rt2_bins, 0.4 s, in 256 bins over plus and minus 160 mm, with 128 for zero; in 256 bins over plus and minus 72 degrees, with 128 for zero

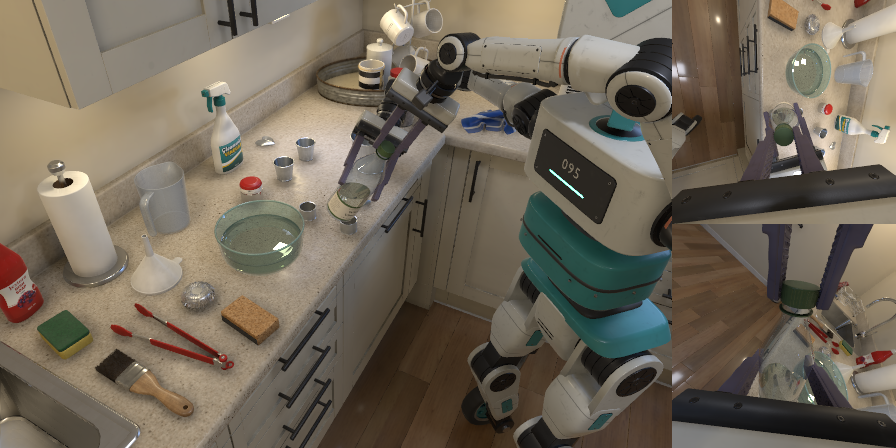R 471 -253 179, 58 58 -57, 81 -36 45, 74. L 423 -222 291, 31 -39 -87, 73 -48 48, 33. Camera 783 640 807, -22 -76 -61, -96 28 -1

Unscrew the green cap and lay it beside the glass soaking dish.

0 128 128 128 128 128 128 128 126 131 135 120 142 156 255
